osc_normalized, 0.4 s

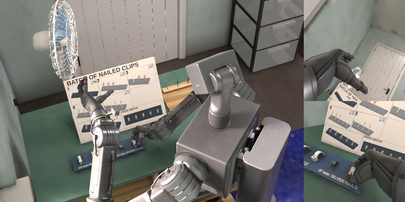R 484 -131 33, 31 38 -87, 78 -62 1, 14, tips 12 21 104, 12 58 105, 5 38 53, -9 35 47, -18 35 43. L 483 36 525, 28 -96 -5, -89 -24 -38, 81, tips 13 10 103, 18 -89 104, 3 -89 105, -11 -90 102, -24 -88 86. Base. Camera -256 835 1550, 38 -58 -72, -86 -51 -4

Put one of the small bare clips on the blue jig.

[0.000, -0.001, -0.004, 0.000, 0.000, 0.000, 0.64, -0.002, -0.069, 0.013, -0.008, 0.068, 0.014, 0.000, 0.000, 0.000, 0.000, 0.000, 0.000, 0.000, 0.000, 0.000, 0.000, 0.000, 0.000, 0.000, 0.000, 0.000, -1.00, 0.000, 0.000, 0.000, 0.000, 0.000, 0.000, 0.000, 0.000, 0.000, 0.000, 0.000, 0.000, 0.000, 0.000, 0.000, 0.000, 0.000, 0.000]
